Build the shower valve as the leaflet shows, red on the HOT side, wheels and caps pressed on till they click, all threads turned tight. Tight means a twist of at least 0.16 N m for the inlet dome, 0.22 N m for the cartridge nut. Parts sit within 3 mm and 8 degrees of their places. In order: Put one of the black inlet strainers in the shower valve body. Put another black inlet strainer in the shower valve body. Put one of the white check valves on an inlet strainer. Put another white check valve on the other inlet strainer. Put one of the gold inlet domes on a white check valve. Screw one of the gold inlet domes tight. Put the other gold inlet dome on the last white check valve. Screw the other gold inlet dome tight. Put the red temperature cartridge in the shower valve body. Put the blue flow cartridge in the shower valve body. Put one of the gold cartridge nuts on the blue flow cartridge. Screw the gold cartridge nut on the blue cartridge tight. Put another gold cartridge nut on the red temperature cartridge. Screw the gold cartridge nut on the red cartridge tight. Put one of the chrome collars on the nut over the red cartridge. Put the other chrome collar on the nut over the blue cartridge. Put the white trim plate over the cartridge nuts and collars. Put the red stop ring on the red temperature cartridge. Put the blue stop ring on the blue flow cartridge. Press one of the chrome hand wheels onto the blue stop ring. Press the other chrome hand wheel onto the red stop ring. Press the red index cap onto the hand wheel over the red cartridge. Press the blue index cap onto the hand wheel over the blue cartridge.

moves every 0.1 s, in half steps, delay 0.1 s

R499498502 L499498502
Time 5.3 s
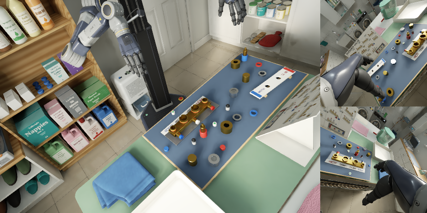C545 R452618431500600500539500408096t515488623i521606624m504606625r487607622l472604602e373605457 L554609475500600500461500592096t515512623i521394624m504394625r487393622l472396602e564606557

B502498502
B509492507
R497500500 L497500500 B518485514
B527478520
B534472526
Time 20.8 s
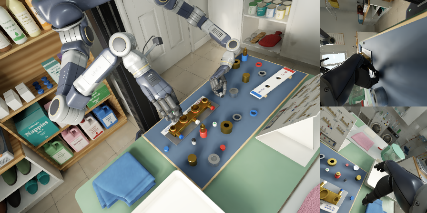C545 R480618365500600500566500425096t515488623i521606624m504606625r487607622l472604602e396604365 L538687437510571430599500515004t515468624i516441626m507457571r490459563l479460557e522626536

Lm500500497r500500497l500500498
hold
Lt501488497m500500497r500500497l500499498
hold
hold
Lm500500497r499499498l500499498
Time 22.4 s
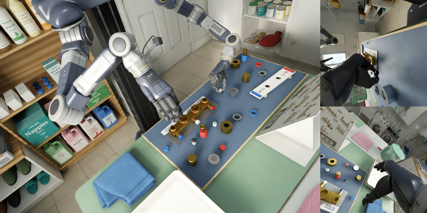C545 R480618365500600500566500425096t515488623i521606624m504606625r487607622l472604602e396604365 L537680438510571431599500515005t515468624i516440626m507455563r490457556l478458551e523624539

L493494512528500506500
L496494501540500507500
L495496503552500506500
L492496513560500508500
L488496518567500511500e572442421
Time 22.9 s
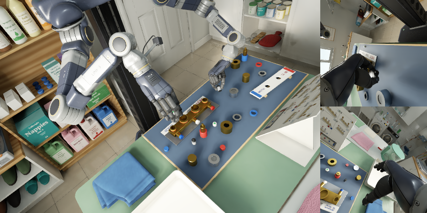C545 R480618365500600500566500425096t515488623i521606624m504606625r487607622l472604602e396604365 L536679441506592461599500515005t515468624i516440626m507455563r490457556l478458551e535615534

L488496518571498513500e563448403
L488498518573498512500e545462391
L487500516572498510500e529474385
L487500516569500509500e513490386
L489500517564500510500e500500395
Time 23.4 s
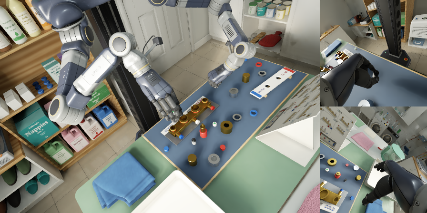C545 R480618365500600500566500425096t515488623i521606624m504606625r487607622l472604602e396604365 L533679448496596527599500516005t515468624i516440626m507455563r490457556l478458551e550603508

L491502516554500509500e488508407
L493504512545500506500e481512421
L492502510532500505500e482512445
L493502512521500503500
L496510508510500501500
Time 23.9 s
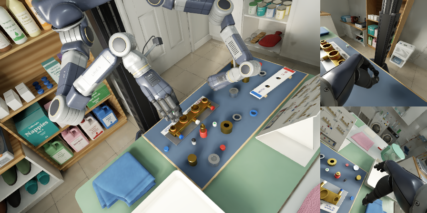C545 R480618365500600500566500425096t515488623i521606624m504606625r487607622l472604602e396605365 L531679453490576564599500516005t515468624i516440626m507455563r490457556l478458551e547605486

L498518504
L498512501500500500500
hold
hold
L498502504494500499500
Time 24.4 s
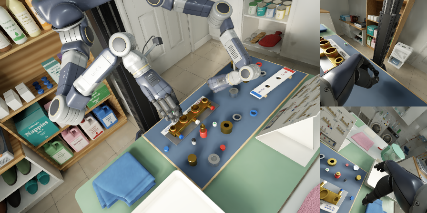C545 R480618365500600500566500425096t515488623i521606624m504606625r487607622l472604602e396605365 L531682454489574567599500516005t515468624i516440626m507455563r490457556l478458551e545607483

L498506504489500498500
L498512504489500498500
L499514503492500498500t503487496
L498512501
L498510501
